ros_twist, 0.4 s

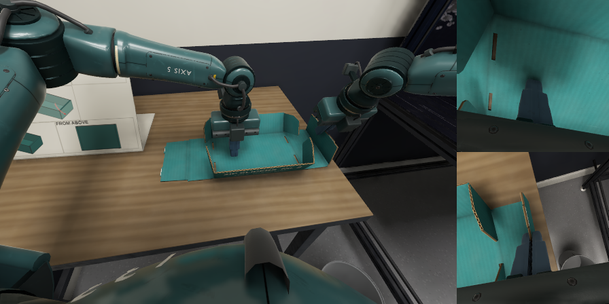R 536 -184 861, 41 10 -91, 26 -97 1, 2. L 464 48 815, 0 0 -100, 25 -97 0, 0. Base. Head 8 46. Camera 107 11 1177, 69 10 -71, 14 -99 0

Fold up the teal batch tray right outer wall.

right_twist: {linear: {x: -0.009, y: 0.038, z: 0.092}, angular: {x: 0.00, y: 0.00, z: 0.00}}
right_gripper: {position: 0.000}
left_twist: {linear: {x: 0.000, y: 0.000, z: 0.000}, angular: {x: 0.00, y: 0.00, z: 0.00}}
left_gripper: {position: 0.000}
cmd_vel: {linear: {x: 0.000, y: 0.000}, angular: {z: 0.000}}
head: {pan: 0.00, tilt: 0.00}
